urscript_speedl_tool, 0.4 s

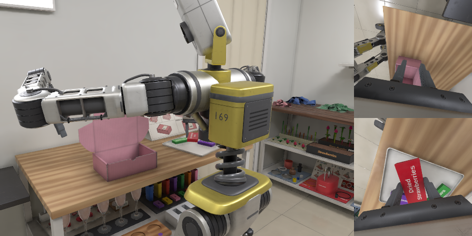R 90 425 1349, 0 100 0, -99 0 14, 52. L -422 293 954, 21 97 16, -61 0 79, 34. Base. Camera 505, 0 24 97, 100 -1 0

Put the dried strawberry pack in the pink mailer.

speedl(in_tool([0.140, 0.131, -0.079, 0.01, 0.00, -0.57]), a=5) # right
rq_move(142) # right
speedl(in_tool([0.000, 0.000, 0.000, 0.00, 0.00, 0.00]), a=5) # left
rq_move(176) # left
set_base([0.000, 0.000, 0.000])
